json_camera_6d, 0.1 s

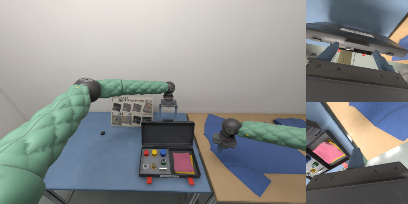R 413 302 713, 0 83 55, 93 20 -30, 0. L 113 102 852, 0 97 24, 100 1 -2, 100. Base. Camera 837, 0 -83 -55
{"right": {"position": [0.413, 0.302, 0.713], "rotation": [0.362, -0.516, 0.776, 0.932, 0.196, -0.304], "gripper": 0.000}, "left": {"position": [0.113, 0.102, 0.852], "rotation": [0.024, -0.235, 0.972, 1.000, 0.006, -0.024], "gripper": 0.100}, "base": [0.000, 0.000, 0.000]}

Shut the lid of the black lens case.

{"right": {"position": [0.414, 0.303, 0.714], "rotation": [0.362, -0.516, 0.777, 0.932, 0.196, -0.304], "gripper": 0.000}, "left": {"position": [0.113, 0.104, 0.853], "rotation": [0.024, -0.235, 0.972, 1.000, 0.007, -0.023], "gripper": 0.100}, "base": [0.000, 0.000, 0.001]}
